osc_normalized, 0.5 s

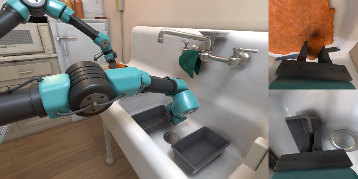R 870 -121 764, 16 56 -82, 8 -83 -55, 9. L 758 383 918, 33 -4 -94, 42 90 11, 31. Camera 445 -546 1203, 41 80 -44, 89 -45 1

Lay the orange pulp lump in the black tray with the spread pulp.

[0.000, 0.000, 0.000, 0.000, 0.000, 0.000, 1.00, -0.006, 0.053, -0.146, 0.003, 0.004, -0.009, -0.31]
